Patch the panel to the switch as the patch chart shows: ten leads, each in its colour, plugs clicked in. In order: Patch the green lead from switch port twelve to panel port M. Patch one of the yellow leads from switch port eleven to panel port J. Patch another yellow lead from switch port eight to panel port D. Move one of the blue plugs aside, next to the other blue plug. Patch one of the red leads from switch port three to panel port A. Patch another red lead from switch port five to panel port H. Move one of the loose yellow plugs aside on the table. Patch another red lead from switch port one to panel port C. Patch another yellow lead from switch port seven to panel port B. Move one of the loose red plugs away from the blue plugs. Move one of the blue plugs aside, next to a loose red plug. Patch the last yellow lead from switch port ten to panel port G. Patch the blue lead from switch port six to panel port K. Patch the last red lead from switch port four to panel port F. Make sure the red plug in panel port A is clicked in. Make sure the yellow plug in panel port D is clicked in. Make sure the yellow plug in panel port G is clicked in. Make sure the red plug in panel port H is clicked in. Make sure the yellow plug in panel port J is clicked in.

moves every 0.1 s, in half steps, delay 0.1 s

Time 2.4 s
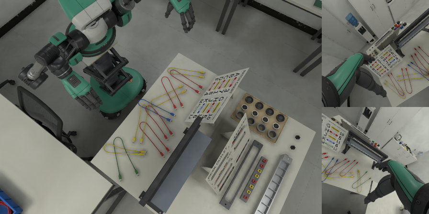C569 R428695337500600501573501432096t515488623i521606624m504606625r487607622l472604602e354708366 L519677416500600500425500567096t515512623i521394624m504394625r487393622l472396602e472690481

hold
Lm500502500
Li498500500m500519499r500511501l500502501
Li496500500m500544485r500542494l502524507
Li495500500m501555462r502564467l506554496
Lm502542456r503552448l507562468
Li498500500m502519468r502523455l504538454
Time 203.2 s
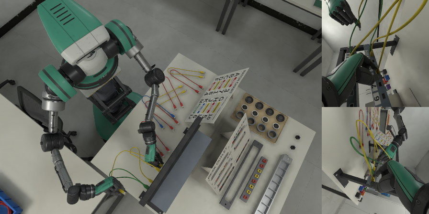C569 R453773243570559459551500586002t515535625i516559626m506545562r490543556l478542550e360766302 L500782276566560455554504584001t516463624i516440626m507455563r490457556l478458551e492768398

hold
L511500498t502477491i505524490
L517500497t503466483i507534482
L521500495t504465482i508536481
L523502494t504465482i508536480
L525502494
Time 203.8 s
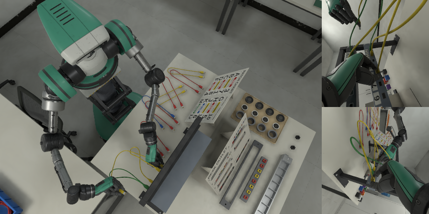C569 R452773243570559459551500586002t515535625i516559626m506545562r490543556l478542550e360766302 L501782275566560455554504584000t516463624i516441626m507455563r490457556l478458551e492768398

L530504493
Rt501510497i501490497 L532504491
L536506492
hold
hold
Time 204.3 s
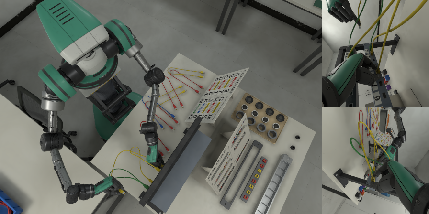C569 R452773244570558458551500586002t515535625i516559626m506545562r490543556l478542550e360766302 L502782274565561454555504583000t517463624i516441626m507455563r490457556l478458551e492767398

L532506493
hold
hold
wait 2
L523504496t503462479i507538478
L512502498
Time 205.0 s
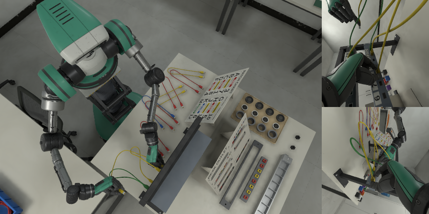C569 R452773244570558459551500586002t515535625i515559626m506545562r490543556l478542550e360766302 L502782274565561454555504583000t517463624i516441626m507455563r490457556l478458551e493767398

L506500499t502471486i505529485m500500502r500500502l500501501
L500500500t499492496i501510495m499500504r500503504l500501503
Lt498506500i499496500m499502508r500502506l501503506
Lt498508500i498494500m500501509l501502507
Lt498508500r500500504
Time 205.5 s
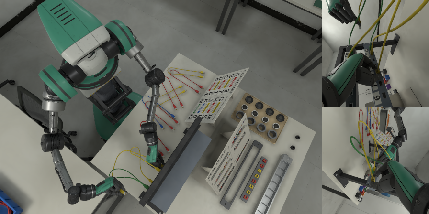C569 R453774243570559459551500586002t515535625i515559626m506545562r490543556l478542550e360766302 L502782274566560455554504584002t516465624i516440625m506456567r490460560l478460554e492767398

Li498494500m500500502r500500504
L498500502502502498500t500501500i499495500m500500502r500500505
L494502501505506497500i499495500r500500505l500500501
L491504503505510497500i499497501m500500501r500500504
L493502505505510497500i500501500
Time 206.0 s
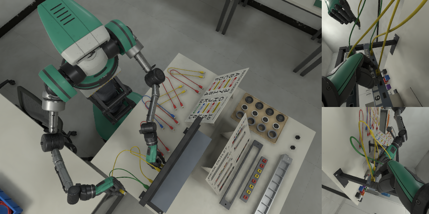C569 R453774243570559459551500586002t515535625i515559626m506545562r490543556l478542550e360766302 L502782275566560455555502583012t515472624i515434625m507457574r490460567l479461559e492767398

L495500505
Li500503500r500500499
Lr500500498
Lt500498500i500502500r500500497
Lt500496500i501506500
hold
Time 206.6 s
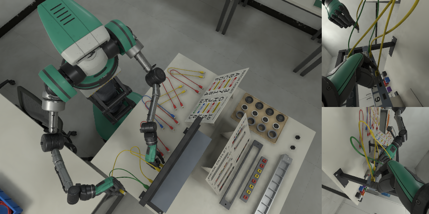C569 R453774243570559459551500586002t515535625i515559626m506545562r490543556l478542550e360766302 L501783275565560453559499581010t515471624i515435626m507457574r490460568l478461560e493766398

Lt500496500i501505500
Lt500497500i500506500
Lt500499500i500501500
Lt501486495i502516494m500500499r500500498l501500499
Lt503471488i506530485m500500497r500500497l501500497
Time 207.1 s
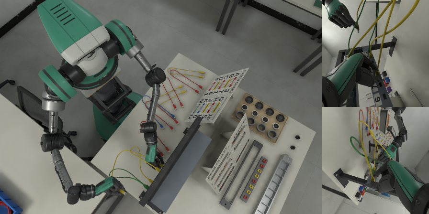C569 R453774243570559459551500586002t515535625i515559626m506545562r490543556l478542550e360766302 L500783275565560453559500581004t515467624i516441626m507457574r490460567l478461560e493766398

Lt505461480i508539477r500500497
L502500500m500500497r500500497l501500497
L504500499m500500497r500500497l501499497
L511500498m500500497r500500497
L515500496t505462480i508538477m500500497r500500497l500500498
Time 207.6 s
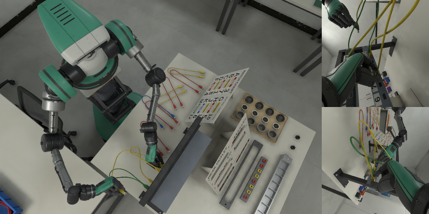C569 R453773243570559459551500586002t515535625i515559626m506545562r490543556l478542550e360766302 L501783275564560453559500581000t515465624i516443625m507457570r490460562l479461556e493766398

L517500497m500500497r500500497l500500498
L517502497
L517502497m500500497r500499497l500499498
hold
Lm500500497
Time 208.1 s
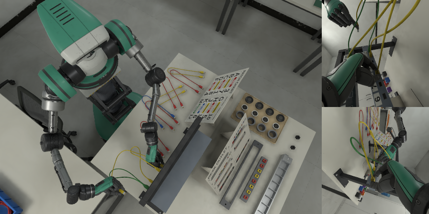C569 R452773243570559459551500586002t515535625i515559626m506545562r490543556l478542550e360766302 L501783275564561453559500580000t516465624i516443625m507456566r490460558l479460552e493766398

hold
Lm500499498r500499499l500499499
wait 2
L511500498r499498499l500499500
L506500499t504463481r499499500
L502500500t503472488i506529485m500500502r500500501l500501501
L500500500t500491497i501509496m500501504r500502506l501502505
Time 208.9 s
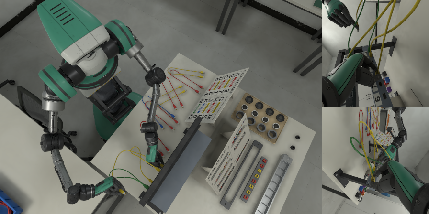C569 R453773243570559459551500586002t515535625i515559626m506545562r490543556l478542550e360766302 L501783275564561453559500581001t516465624i516443625m507455563r490457556l478458551e493766398

Lt499504500i499494499m500501509
L502498500t500506501i499492500m500501506
Lt500507501i499492500r500500502l500500502
Rt500510497 Li499495501m499500502r500500502l500500502
L497496504t500501500i500499500r500500502
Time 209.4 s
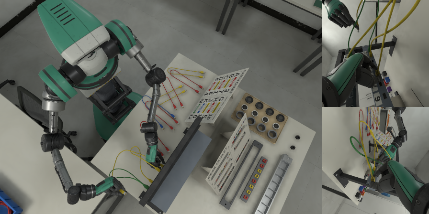C569 R453774243570559459551500586002t515535625i515559626m506545562r490543556l478542550e360766302 L501782275565560453559500581011t515471625i515435625m507457571r490459562l478460556e493766398

R500496500 L493488507i500501500m500500502r500500502l500500502
R499482506 L489480518m500500502r500500502
R500464512 L485472528r500500502
R499436520 L489464543r500500503
R500416526498500498500 L494454550r500500501l501501501
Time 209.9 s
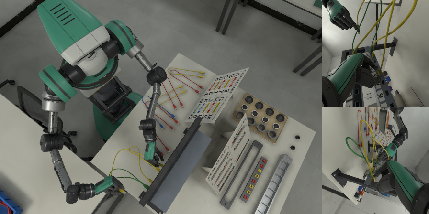C569 R453769244570559459551500586002t515535625i515559626m506545562r490543556l478542550e360766302 L499778279565560453559500581011t515471624i515435625m506457574r490459565l478460559e495767400

R506408536 L496434548
R517416543499500496500 L493412539t500503500i500497500
R536442555499500496500 L492402535
R554470564499500496500 L494406537502498502500t500503500
R573498573497500495500 L500422549505496507500
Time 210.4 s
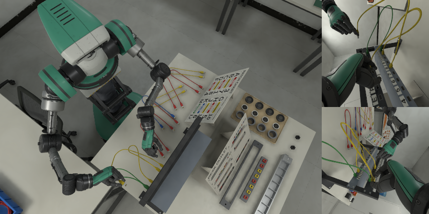C569 R458751255571556458551500586002t514535625i515559626m506545562r490543556l478542550e360762300 L498760289565560453559500581014t515474624i515432625m506457574r490460566l479461559e501763404

R583512577 L504436560507496509500
R586518581499502496500t501511496i502489496 L510448573508496511500
R585514585499502496500t501513495i502487495 L515452582508496511500
R583512589499504496500t502515495i503485495 L524456587508496511500
R580508590t502516494i503483494 L530462590507500509500
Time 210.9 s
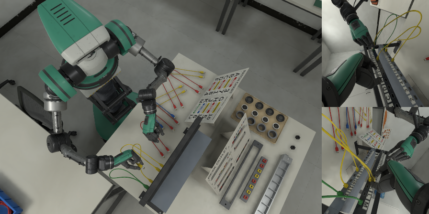C569 R478754274572554455553500585002t514535624i516559626m506546562r490543556l478542550e368767302 L500745306561568458556500583015t515475625i515432625m506457574r490460566l479461559e506759409

R578506592500504500500t502518493i503482493 L536470589507504507500
R578508592502504502500t503520493i503480492 L540476590505506505500
R578508594503504505500 L544484586504506503500
R576508592503504505500t503519493 L549492585502508502500
R572510577503502507500 L551502583500508500500
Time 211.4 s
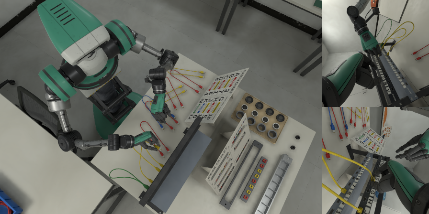C569 R498756297569556453556500583001t514536624i517559626m506546562r490543556l478542550e381770305 L509739328556572458560500580015t515475625i515432625m506457574r490460566l479461559e513758423

R566512557503502509500 L554510580499508496500
R556512530501500508500 L553518574497506493500
R547512510499500506500 L554524568495506491500
R533510495499498506500 L553530561493504491500
R519506493t503517494i501482493 L554536556492502489500
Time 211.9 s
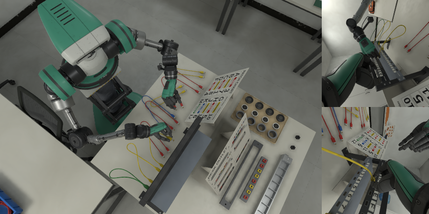C569 R513759306565560453557503582001t514536624i517559626m506546562r490543556l478542550e397768308 L522742346556567452565500576015t515475625i515432625m506457574r490460566l479461559e514762446

Rt503512496i500487496 L549538547492500489500
R501500496498500500500t503509497i501490497 L542536539494498489500
L530526527495498493500
L519516517497500495500
R500500500 L509508508498500498500
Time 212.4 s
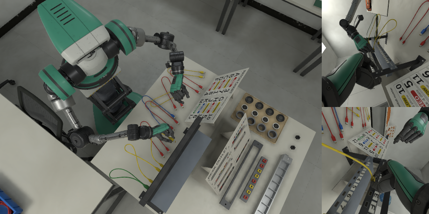C569 R514760305564561453556505583002t516536624i516560626m506546562r490543556l478542550e399766309 L533750356561560448564500577015t515475625i515432625m506457574r490460566l479461559e509766464

hold
hold
hold
hold
hold
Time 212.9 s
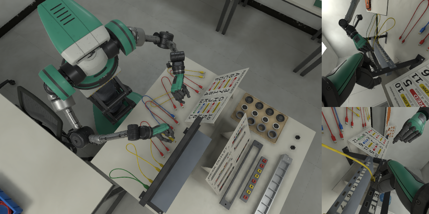C569 R515760305564561453556505583002t516536624i516560626m506546562r490543556l478542550e399766309 L534751357562559448564500577015t515475625i515432625m506457574r490460566l479461559e508767466

hold
R502498498504500501500
R505498495506500501500
R510496489510498502500
R512496488514498502500
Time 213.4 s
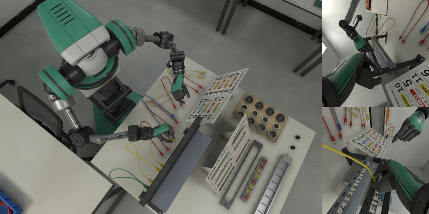C569 R515760304564562455556503583002t516536624i516560626m506546562r490543556l478542550e400766309 L534751357562559448564500577015t515475625i515432625m506457574r490460566l479461559e508767466

R514496488514498502500
R512498490510498502500
R511498492
R509498493
R507498495
